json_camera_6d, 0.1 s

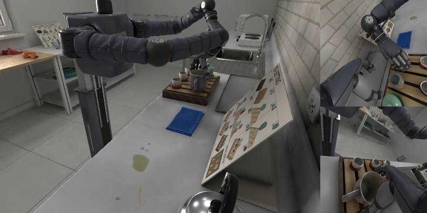R 197 -163 994, 1 88 48, -40 -44 80, 96, tips 15 -20 118, 21 113 120, 4 112 122, -13 111 119, -27 102 104. L 278 -319 1046, -1 88 48, -35 -45 82, 62, tips 15 -8 124, 24 -85 126, 6 -85 125, -10 -40 66, -21 -39 59. Base. Camera 1364, 0 -88 -48
{"right": {"position": [0.197, -0.163, 0.994], "rotation": [-0.915, 0.202, -0.350, -0.404, -0.439, 0.802], "gripper": 0.096, "thumb": [0.015, -0.020, 0.118], "index": [0.021, 0.113, 0.120], "middle": [0.004, 0.112, 0.122], "ring": [-0.013, 0.111, 0.119], "little": [-0.027, 0.102, 0.104]}, "left": {"position": [0.278, -0.319, 1.046], "rotation": [-0.935, 0.166, -0.313, -0.355, -0.453, 0.818], "gripper": 0.062, "thumb": [0.015, -0.008, 0.124], "index": [0.024, -0.085, 0.126], "middle": [0.006, -0.085, 0.125], "ring": [-0.010, -0.040, 0.066], "little": [-0.021, -0.039, 0.059]}, "base": [0.000, 0.000, 0.000]}

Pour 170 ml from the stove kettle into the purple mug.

{"right": {"position": [0.197, -0.168, 0.991], "rotation": [-0.915, 0.202, -0.350, -0.404, -0.439, 0.802], "gripper": 0.096, "thumb": [0.015, -0.020, 0.119], "index": [0.021, 0.113, 0.120], "middle": [0.004, 0.113, 0.121], "ring": [-0.013, 0.113, 0.118], "little": [-0.028, 0.109, 0.098]}, "left": {"position": [0.278, -0.319, 1.046], "rotation": [-0.935, 0.166, -0.313, -0.355, -0.453, 0.818], "gripper": 0.062, "thumb": [0.015, -0.008, 0.124], "index": [0.024, -0.086, 0.126], "middle": [0.006, -0.085, 0.125], "ring": [-0.010, -0.040, 0.066], "little": [-0.021, -0.039, 0.059]}, "base": [0.000, 0.000, 0.000]}
